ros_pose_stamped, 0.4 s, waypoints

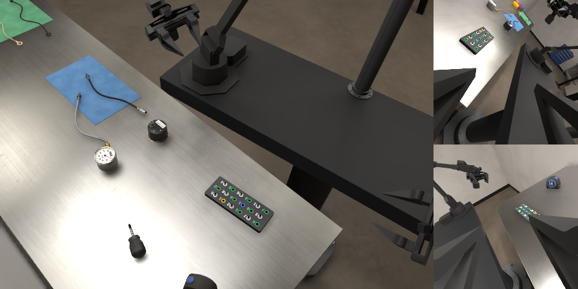R 277 -377 275, 32 89 -31, 91 -38 -16, 52. L 353 207 176, -4 -93 -36, -87 -15 47, 66. Camera 870 109 852, -52 -34 -79, -59 81 4
right_pose: {position: {x: 0.2775, y: -0.3772, z: 0.2747}, orientation: {x: -0.699, y: -0.410, z: -0.449, w: 0.376}}
right_gripper: {position: 0.0520}
left_pose: {position: {x: 0.3529, y: 0.2067, z: 0.1760}, orientation: {x: 0.707, y: -0.426, z: 0.273, w: 0.495}}
left_gripper: {position: 0.0660}

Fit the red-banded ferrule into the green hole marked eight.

right_pose: {position: {x: 0.3086, y: -0.3134, z: 0.2401}, orientation: {x: -0.739, y: -0.469, z: -0.369, w: 0.312}}
right_gripper: {position: 0.0359}
left_pose: {position: {x: 0.3529, y: 0.2067, z: 0.1760}, orientation: {x: 0.707, y: -0.426, z: 0.272, w: 0.495}}
